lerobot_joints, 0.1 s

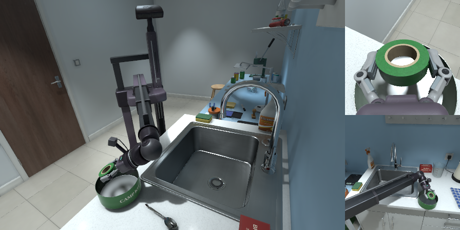R joints 3 273 269 -64 -101 -84, 1027 -222 97, -23 -87 -43, -97 26 -1, 61. Torso joints 591. Camera 1548 -78 525, -88 20 -43, 26 96 -8
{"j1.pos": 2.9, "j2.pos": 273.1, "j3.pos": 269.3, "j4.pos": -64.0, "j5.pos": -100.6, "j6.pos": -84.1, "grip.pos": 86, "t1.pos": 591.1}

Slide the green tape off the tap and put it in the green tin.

{"j1.pos": 3.1, "j2.pos": 273.7, "j3.pos": 269.9, "j4.pos": -64.0, "j5.pos": -100.3, "j6.pos": -84.9, "grip.pos": 73, "t1.pos": 591.2}
